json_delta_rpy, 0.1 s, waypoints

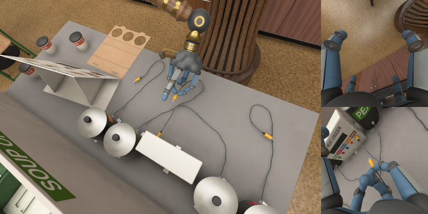R 753 -130 96, 71 -12 -69, -69 10 -72, 95, tips 0 -141 158, 9 0 175, 0 -26 113, -10 0 175. L 337 680 422, 0 0 -100, 0 -100 0, 195, tips 0 110 179, 110 0 179, 0 -110 179, -110 0 179. Base. Camera 1053 27 762, -29 -28 -91, -34 92 -18

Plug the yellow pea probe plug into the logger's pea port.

{"right": {"position": {"x": 30.2, "y": 41.7, "z": 3.0}, "rotation": {"roll": 0.1, "pitch": -0.9, "yaw": 1.0}, "grip": 0.48, "thumb": {"thumb_x": 0.0, "thumb_y": -0.1, "thumb_z": -0.1}, "index": {"index_x": -15.9, "index_y": -0.2, "index_z": -10.9}, "middle": {"middle_x": 0.0, "middle_y": 0.1, "middle_z": 0.0}, "ring": {"ring_x": 15.7, "ring_y": -0.4, "ring_z": -10.7}}, "left": {"position": {"x": 0.5, "y": 0.0, "z": -0.3}, "rotation": {"roll": 0.0, "pitch": -0.1, "yaw": 0.0}}, "base": {"forward": -0.2, "left": 0.2, "turn_left": 0.0}}
